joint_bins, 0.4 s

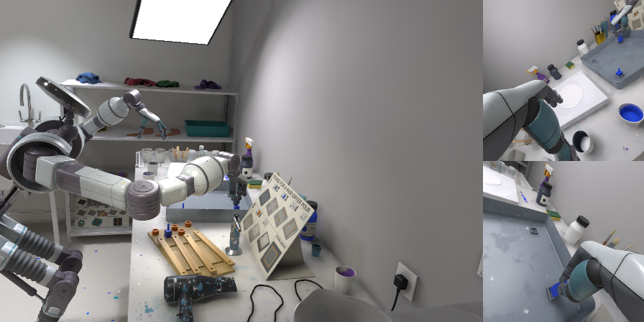R joints 118 42 -74 81 81 -62 2, 925 -177 881, 0 0 -100, 81 59 0, 0, tips 21 48 153, 24 70 155, 9 56 78. L joints 47 78 25 124 85 -92 21, 564 463 1046, 0 1 -100, -99 17 0, 119, tips 21 14 152, 30 -130 154, 6 -130 154. Torso joints 275. Base. Camera 422 -1787 1560, 29 92 -27, 96 -28 8

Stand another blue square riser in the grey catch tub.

127 128 128 128 128 129 128 0 128 128 128 128 128 128 128 128 128 128 129 127 128 128 129 128 255 128 128 128 128 128 128 128 128 128 128 128 128 128
